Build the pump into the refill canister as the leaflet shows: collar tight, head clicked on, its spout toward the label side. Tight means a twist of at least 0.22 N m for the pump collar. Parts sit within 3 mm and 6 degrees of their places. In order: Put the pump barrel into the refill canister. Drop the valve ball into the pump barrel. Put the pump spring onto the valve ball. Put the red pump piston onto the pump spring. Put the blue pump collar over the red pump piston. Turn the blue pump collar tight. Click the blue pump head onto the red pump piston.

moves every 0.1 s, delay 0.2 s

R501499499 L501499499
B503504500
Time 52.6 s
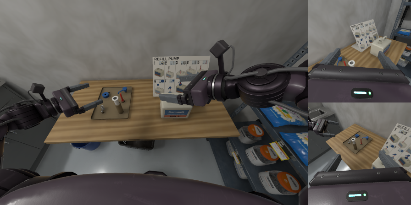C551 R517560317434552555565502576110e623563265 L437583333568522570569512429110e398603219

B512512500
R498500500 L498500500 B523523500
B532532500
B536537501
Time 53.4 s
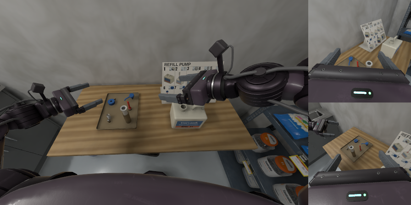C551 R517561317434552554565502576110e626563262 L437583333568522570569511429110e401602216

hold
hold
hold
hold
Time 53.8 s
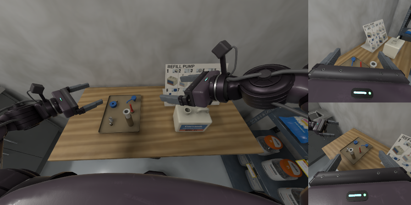C551 R517560316434551555565502576110e623563264 L437582332568522570569512429110e399603219

hold
hold
hold
hold
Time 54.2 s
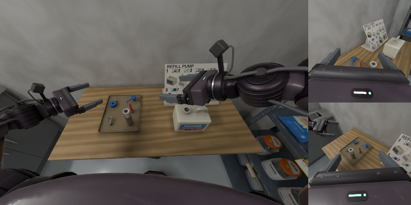C551 R517561317434552555565502576110e623563265 L437583333568522570569512429110e398602219

hold
R512500503500503500500 L507504507497498502460
R525502509499506500500 L514510516494497503460
R538503513499509499500 L522514519491495505460
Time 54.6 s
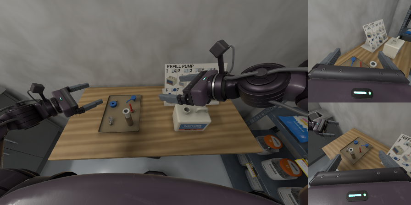C551 R517560317434552555565502576110e623563265 L437583333568523570569512429110e398603220

R547503515500511499500 L528518516488493506460
R552502515500512500500 L531520508486492507471
R552503515499512499500 L531521499486492507500
R552503516499512499500 L530521489486492507500
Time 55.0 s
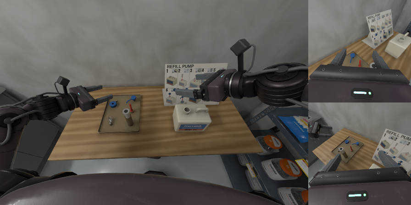C551 R535562323444553564576502565110e629561250 L447590341560539570574506433069e392600227

R551503517500512499500 L527522481486492507500
R551503516500512499500 L521524479487493507500
R551502515499513499500e494463468 L514526481488494506500
R551502516499513499500e495481483 L506523488490495505500
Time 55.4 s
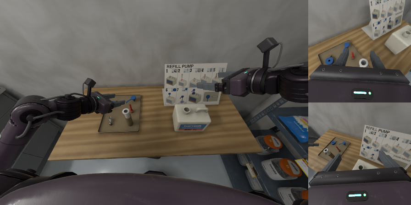C551 R558564331457555572586501550110e633546226 L460600336546559566582502442061e384592238

R552503517500512499500e496489489 L501517495493496504500
R553505516499513499500 L499509498
R552503515499513499500 L499502498
R549502513499512499500
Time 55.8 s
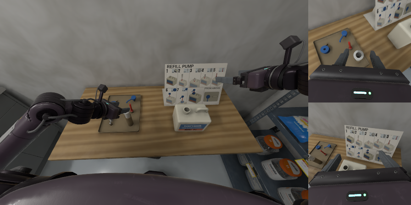C551 R581565339472556578594501533110e630533216 L462609332537571561585500448061e381585247

R546502513500511499500 L500499498500500500500
R537502511500509499500
R526502507500507500500
R512501503500504500500
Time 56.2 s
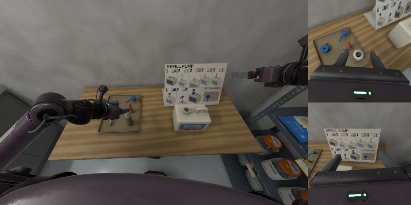C551 R602566345487557581599500516110e630533216 L462609332536571561585500448061e380585248

R503499499
hold
hold
hold
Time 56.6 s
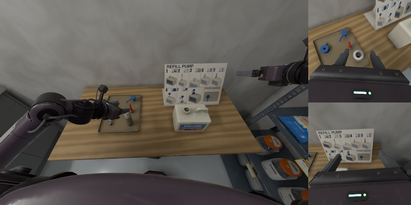C551 R607567347490557581599500511110e630533217 L462609332536571561585500448061e380584248

hold
R499499499
R499498498
L499499498
hold
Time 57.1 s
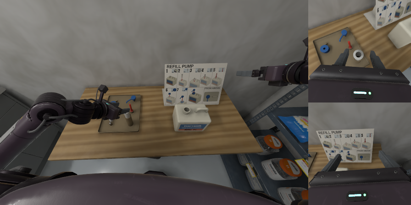C551 R607567347490557581599500511110e630533217 L462610332536571560585500448061e380584248

hold
hold
L501507503500500500493
L502515507
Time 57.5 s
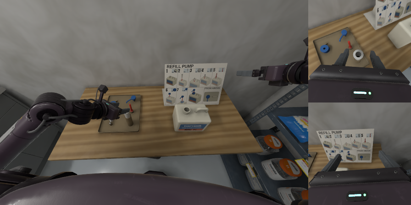C551 R607567346491557581599500511110e630533217 L462609332536571560585500448061e380584248

L501518506
L500518503
L500516501
R499499498 L499514500e506509492
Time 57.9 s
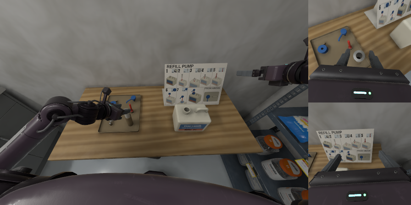C551 R607567346491557581599500511110e630533217 L463616334537571560585500448054e382587247

L500508498
hold
hold
hold
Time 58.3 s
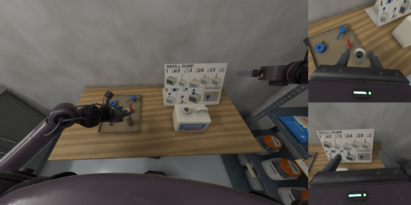C551 R607567347490557581599500511110e630533217 L463621335536571560585500448054e384591243

L499499499500500500480
hold
L499500499
hold
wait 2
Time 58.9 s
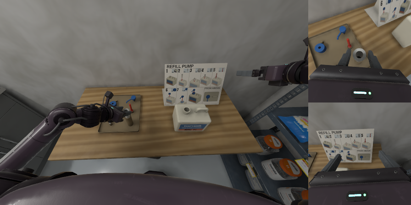C551 R607567347490557581599500511110e630533217 L463621335536571560585500448042e384591243

L499493499
L499481499500500499494
L500466500
L500455499e490473535
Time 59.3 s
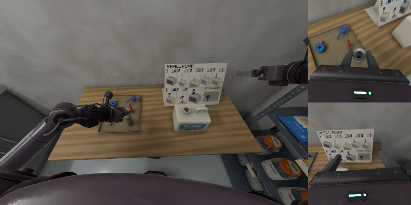C551 R607567347491557581599500511110e630533217 L463620335536571560585500448039e383590244

L501450499500501500500e490464539
L504451499500502500500
L510458500499503500500
L522471502499504500500e514489546
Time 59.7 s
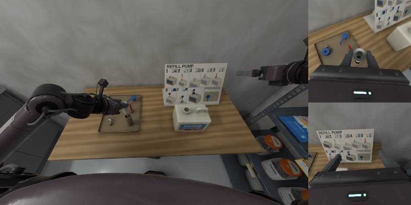C551 R607567347491557581599500511110e630533217 L464602335537570560585500448039e380580256

L532481503500505500500e515484544
L537485504501505500500e516478542
L540485504501505500500e520476542
L544484503501505500500e526476543
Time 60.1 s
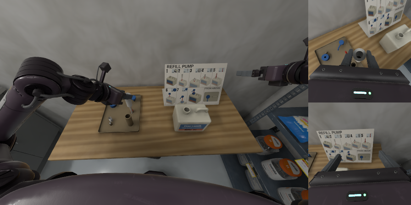C551 R607567346491557581599500511110e630533217 L473589336540571557582499443039e384572275

L548484504501506500500e532475542
L550484504500506499500e533472537
L550483504500506499500e533466531
L546484504500506500500e530466526
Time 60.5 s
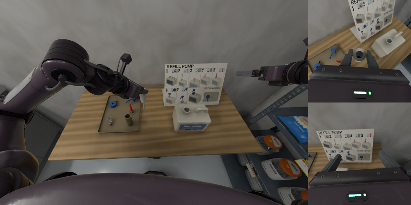C551 R607567346491557581599500511110e630533216 L492583338544571555577500437039e395561294

L535488503500504500500e525473517
Re501504503 L523491501501503499500e516481509
L510494499501502499500e506491503
hold
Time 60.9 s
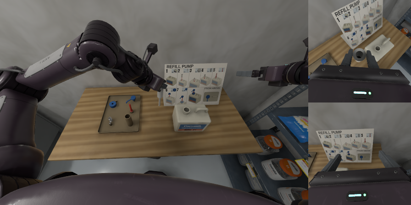C551 R607568346490557581599500511110e630533216 L512578340548572551572500431039e408548305

hold
hold
hold
L502499499
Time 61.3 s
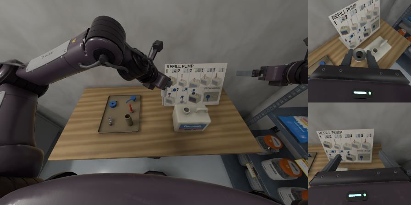C551 R607567346491557581599500511110e630533216 L515575340549571550571500430039e410545306

L511500498e511492505
L523500496e520483508
L536500494e532476511
L546500493e541471511
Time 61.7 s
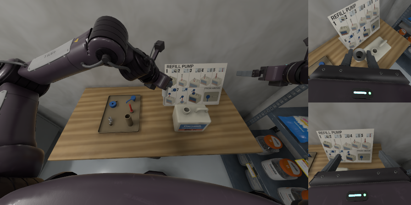C551 R607567346491557581599500511110e630533216 L518576340549571550571500430039e412543307

L550500493e547473509
L548503493e548485507
L537513494
L524525495
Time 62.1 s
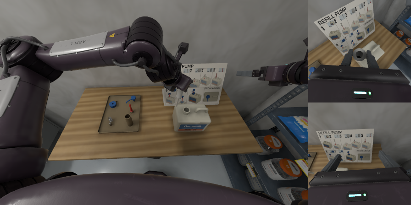C551 R607567346491557581599500511110e630533216 L537576338549571550571500430039e430532311

L510535497
L501539498e502529505
L498537498
L498533498
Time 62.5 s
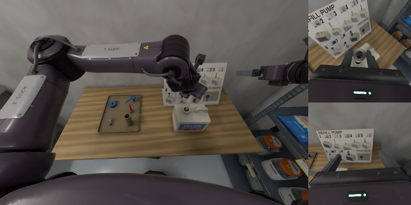C551 R606567346490557581599500511110e629533216 L549586336549571551571501430039e441534313

L499530499
L499530499
L498530498
L498529499
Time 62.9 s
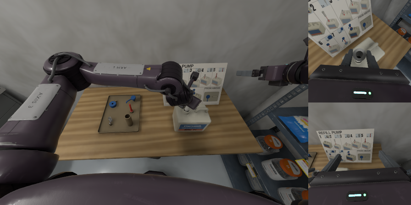C551 R607567346490557581599500511110e630533216 L549602336549571550571500430039e441545314

L498526499
L499521499
L499511499
L499503499
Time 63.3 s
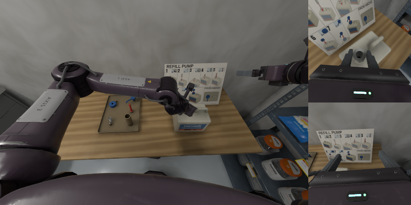C551 R607567346491557581599500511110e630533216 L549615336549571550571500430039e440551314

hold
hold
hold
hold
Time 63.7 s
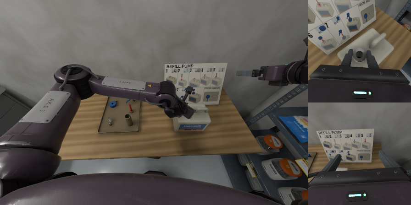C551 R607567346490557581599500511110e630533216 L549618336549571550571500430039e440553314

L498498499
hold
hold
hold
L499499499500500500514
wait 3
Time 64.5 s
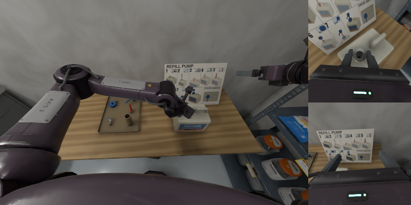C551 R607567346490557581599500511110e630533216 L549618336549571550571500430039e440553314

hold
hold
L498493499500499500500
L496482500500497500500
L485479504500494500500
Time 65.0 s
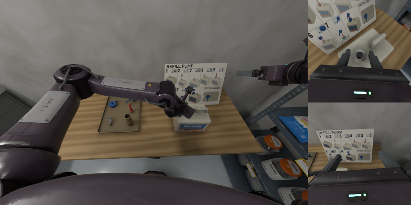C551 R607567346490557581599500511110e630533216 L549618336549571550571500430053e440553314

L467487510500491500500
L453497514501488500500e472495497
L447502514501488500500
L446505512500489500500
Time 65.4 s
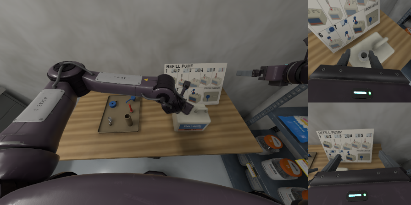C551 R607567346490557581599500511110e629533216 L541611338545571554577500436053e436550314

L446507508500489500500
L447506505500489500500
L446506503500489500500
L445506500500489500500
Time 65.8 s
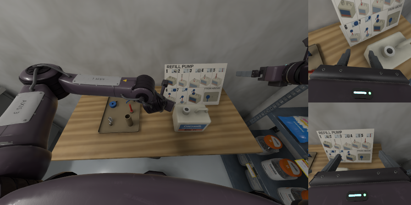C551 R607567346490557581599500511110e630533216 L519614344535570562587500451053e420550310

L445506498500490500500e463499477
L446505496501490500500e464498475
L446504494501490500500
L447505492500490500500
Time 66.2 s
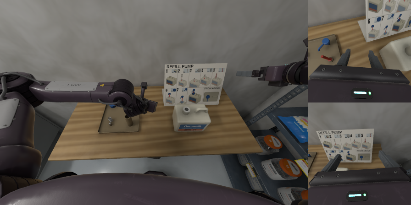C551 R607567346490557581599500511110e630533216 L495617345525571566594500465053e403551301

L446506490500491500500
L447505488500491500500
L447504487500491500500
L448507486500491500500
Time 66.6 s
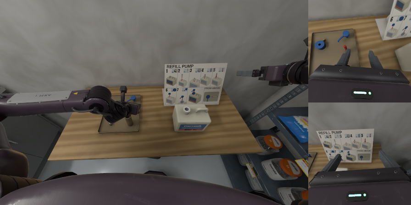C551 R607567346490557581599500511110e630533216 L472619342515570570598500480053e386551285

L449510484500491500500
L452516484500490500500
L456524485500489500500
L463532487501488500500
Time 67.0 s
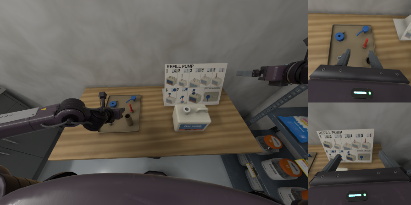C551 R607567346490557581599500511110e630533216 L449622336505570571600500494053e374551260

L472539491501488500500
L483538494500491500500
L492530496500493500500
L497519498501496500500
